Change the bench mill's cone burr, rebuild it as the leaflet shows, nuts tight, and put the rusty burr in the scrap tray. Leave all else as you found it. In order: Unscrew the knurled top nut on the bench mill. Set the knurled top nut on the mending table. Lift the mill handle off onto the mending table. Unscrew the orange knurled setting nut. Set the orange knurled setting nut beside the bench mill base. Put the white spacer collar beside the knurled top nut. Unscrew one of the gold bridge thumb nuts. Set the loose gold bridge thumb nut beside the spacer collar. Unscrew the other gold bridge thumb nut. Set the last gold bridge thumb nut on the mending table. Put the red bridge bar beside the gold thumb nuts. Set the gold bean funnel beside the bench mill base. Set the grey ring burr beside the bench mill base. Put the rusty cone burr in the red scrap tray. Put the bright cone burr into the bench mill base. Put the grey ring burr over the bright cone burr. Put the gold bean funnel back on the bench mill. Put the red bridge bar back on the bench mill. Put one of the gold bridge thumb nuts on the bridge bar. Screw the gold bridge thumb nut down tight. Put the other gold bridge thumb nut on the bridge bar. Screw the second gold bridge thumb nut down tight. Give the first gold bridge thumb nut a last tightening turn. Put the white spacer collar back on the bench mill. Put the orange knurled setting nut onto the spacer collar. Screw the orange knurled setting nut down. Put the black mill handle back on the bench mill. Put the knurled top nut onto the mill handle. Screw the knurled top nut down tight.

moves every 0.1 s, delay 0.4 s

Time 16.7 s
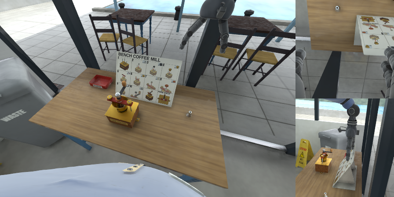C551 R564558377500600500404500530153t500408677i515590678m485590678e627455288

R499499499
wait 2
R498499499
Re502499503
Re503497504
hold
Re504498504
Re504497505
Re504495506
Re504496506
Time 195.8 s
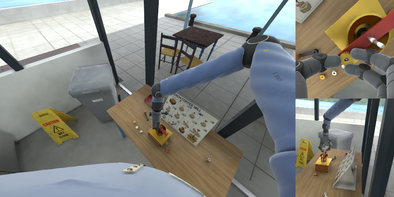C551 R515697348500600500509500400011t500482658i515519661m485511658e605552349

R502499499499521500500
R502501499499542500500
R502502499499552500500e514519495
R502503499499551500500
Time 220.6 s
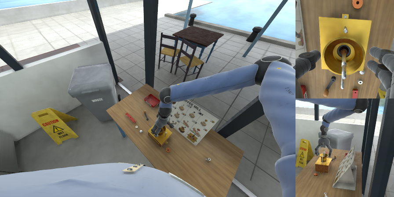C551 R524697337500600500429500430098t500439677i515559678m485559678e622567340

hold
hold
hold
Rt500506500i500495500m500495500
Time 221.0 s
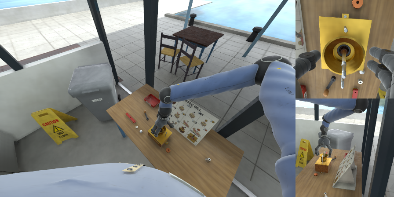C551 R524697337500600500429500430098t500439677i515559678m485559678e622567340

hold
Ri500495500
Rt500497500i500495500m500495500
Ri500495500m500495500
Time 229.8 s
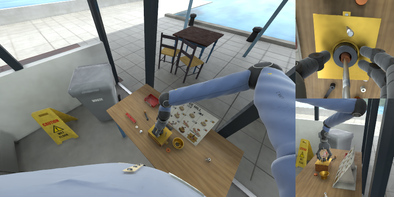C551 R525708338500600500429500430058t500460676i515540678m485539678e620574340

Ri500495500m500495500
Rt500505500i500495500m500495500
Rt500505500i500495500m500495500
Rt500501500i500495500m500495500
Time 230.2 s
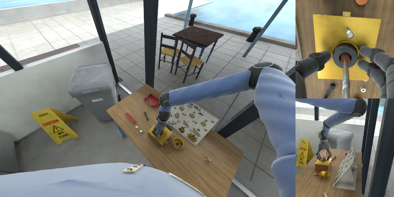C551 R525708338500600500429500430054t500461676i515538678m485538678e621574340

Rt500499500i500499500m500499500
Rt500505499i500497499m500497499
Rt500510497i500495498m500494498
Rt500514497i500492498m500492498
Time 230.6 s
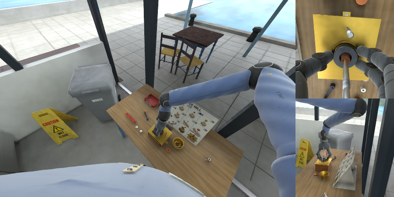C551 R525708338500600500429500430044t500466677i515532678m485532678e621574340

Rt500512497m500491498
Ri500491498
hold
hold
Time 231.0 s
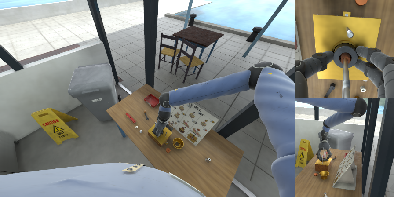C551 R525708338500600500429500430042t500467676i515532678m485531678e621574340

R499493500
R499485500
R498475499
R498466499
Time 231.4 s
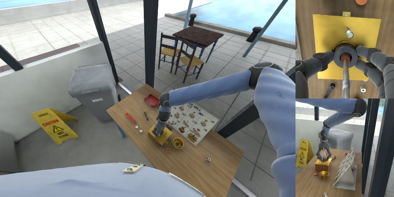C551 R525708338500600500429500430041t500468676i515532678m485532678e621574340

R499455500e504466501
R499448500e506461500
R498442500e507457499
R497442497499503500500
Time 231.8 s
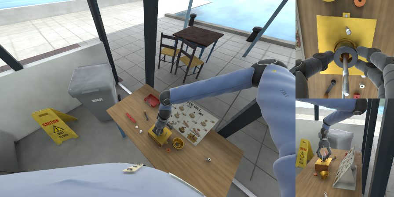C551 R525701338500600500429500430041t500468676i515532678m485531678e621571340

R493459487499516500500
R489479477499530499500
R485500468499538499500e481496510
R482519462499539500500e472501514
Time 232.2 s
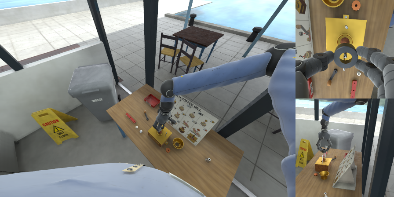C551 R525680338499600501428500430041t500468676i515532678m485531678e623555340

R482536459499536500500e473523514
R484545462499532500500
R487551468499528500500
R490556473499525500500
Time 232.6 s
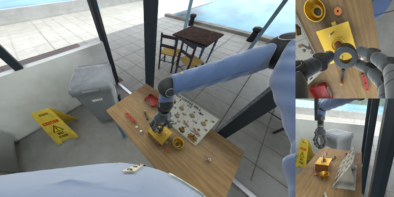C551 R520672328500600501406500467041t500468676i515531678m485531678e619547343

R491556480500520500500e492556496
R493555485500512500500e495550493
R495550490501505500500e503551487
R497544495e509548483
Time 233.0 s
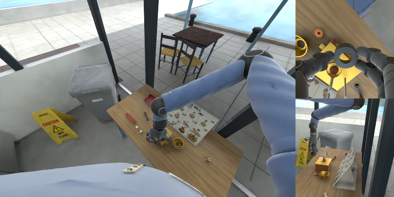C551 R515694313500600500401500512041t500468676i515531678m485531678e608565347

R499537497e509536485
R499530499e507524489
R499522500e505516492
R499515499e505511494
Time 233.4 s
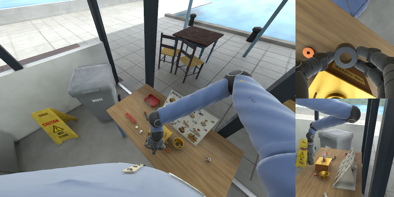C551 R512717308500600500404500527041t500468676i515531678m485531678e605587345

R499508499e505506496
hold
R499499499500500500500
hold
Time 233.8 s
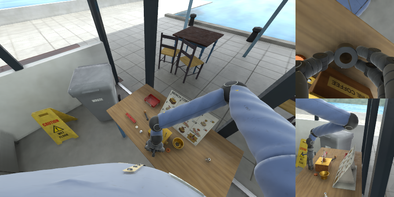C551 R512729308500600500404500527041t500468676i515531678m485531678e606600340

hold
Rt500506499i500495499m500495499
Rt500501500i500499500m500499500
Rt500499500i500501500m500501500
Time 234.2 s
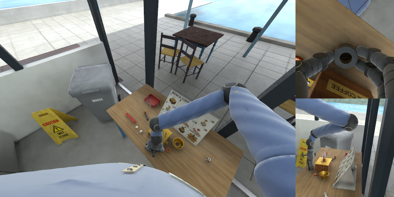C551 R512731308500600500404500527041t500468676i515531678m485531678e606601340

R499498500t500497500i500503500m500503500
Rt500496500i500504500m500504500
R499497499t500494500i500506500m500506500
R499494499t500495500
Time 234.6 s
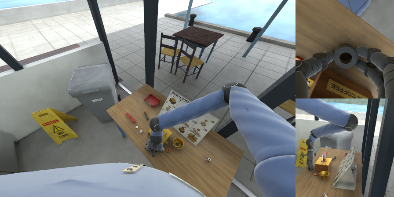C551 R512730308500600500404500527043t500467677i515532678m485532678e606601340

R499489499
R499480500
R499473500
R499471500e501478507
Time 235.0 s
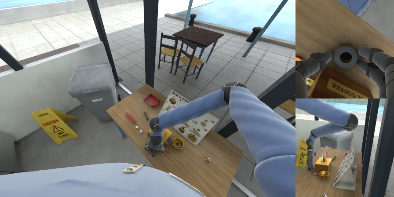C551 R512730308500600500404500527053t500462677i515537678m485537678e606601340

R498475499e500480507
R498485499
hold
hold
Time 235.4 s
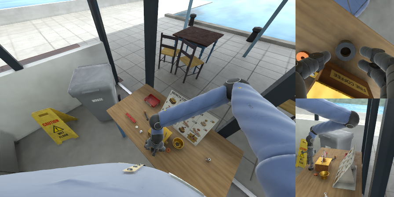C551 R513721308500600500404500527057t500460677i515539678m485539678e606596341

hold
hold
R499492500t500504500i500496500m500496500
R499485500t500512500i500488500m500488500
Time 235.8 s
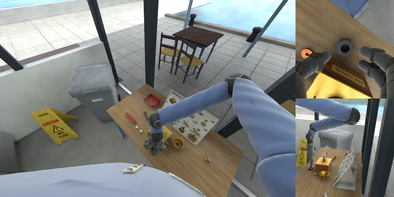C551 R512716308500600500404500527057t500460677i515539678m485539678e606591343

R500476502500496500500t500512500i500488500m500488500
R501469504500490500500t500512500i500488500m500488500
R502460509500484500500t500505499i500496499m500496499e507461506
R505454514500480500500t500516494i500487496m500487496e510452505
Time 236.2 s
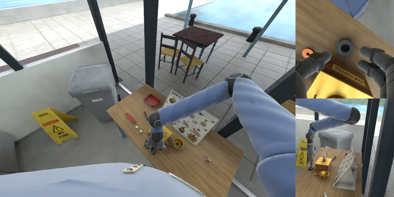C551 R512714308500600500404500527053t500462677i515537678m485537678e606590344

R507449521500476500500t500504499i500497499m500497499
R510448526500472499500t500513495i500489497m500489497
R513451534500469499500t500494503i500503502m500503502
R515457538500467500500m500504502
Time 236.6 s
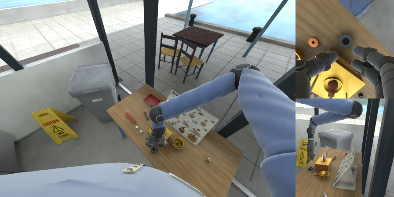C551 R514700311499600500401499510027t500475676i515525677m485524677e607580346

R515470539500465500500e526463487
R515481537500463500500e521472488
R512503531500470499500e513493493
R507531520500485500500e507521497
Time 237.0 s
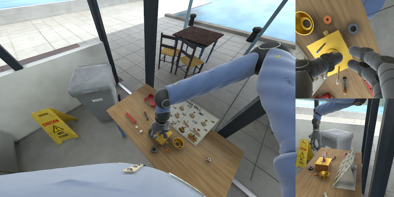C551 R519680323500600500405500469014t500482674i515518676m485518676e614557346

R502550509
R500555502501500500500
R499548499
R499541497e498530499
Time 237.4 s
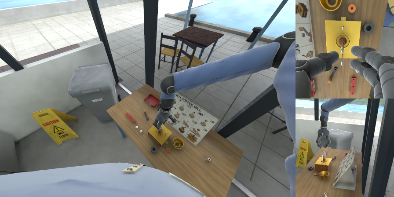C551 R525677337500600499428499430023t500477676i515522678m485522678e622547341

R499530498e498523498
R498520499e500516498
R498511499
hold
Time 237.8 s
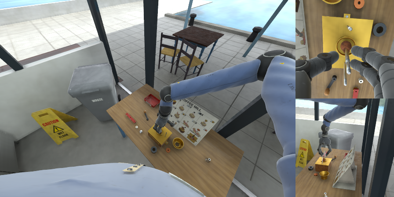C551 R525698338500600499429499430023t500477676i515522678m485522678e621562341

R499500499
hold
hold
Rt500504500i500496500m500496500
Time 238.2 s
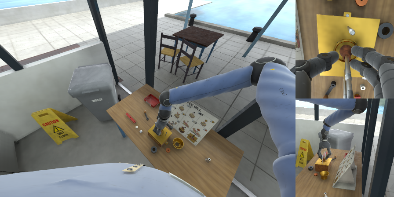C551 R525706339500600500429500430023t500477676i515522678m485522678e620569341

hold
Rt500504500i500496500m500496500
Rt500504500i500496500m500496500
Rt500504500i500496500m500496500
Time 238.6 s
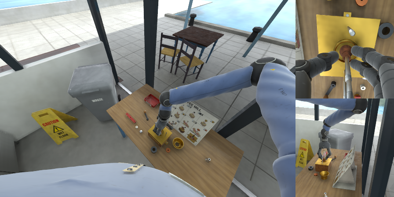C551 R525706338500600500429500430023t500477676i515522678m485522678e620569341

Rt500504500i500496500m500496500
Rt500504500i500496500m500496500
Rt500504500i500496500m500496500
Rt500499500i500495500m500496500
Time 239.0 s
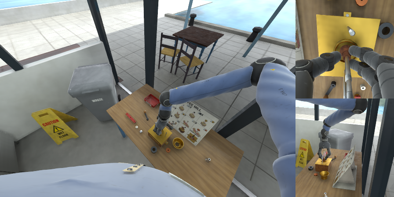C551 R525706338500600500429500430012t500482676i515517678m485517678e620569341

Ri500495500m500495500
Ri500494500m500495500
Rt500502499i500499499m500499499
Rt500505498i500497498m500498498
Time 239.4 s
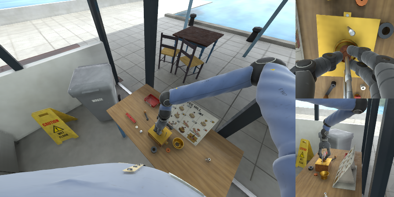C551 R525706338500600500429500430005t500485677i515513678m485513678e620569341

Rt500508497i500495497m500495497
Rt500509497i500493497m500494498
Rm500494498
hold
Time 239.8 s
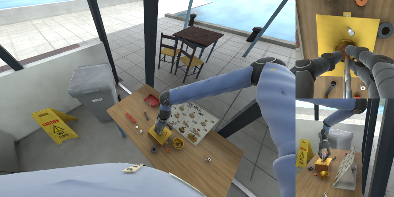C551 R525706338500600500429500430005t500484676i515511679m485511678e620569341

hold
R499493499
R499485499
R498475500
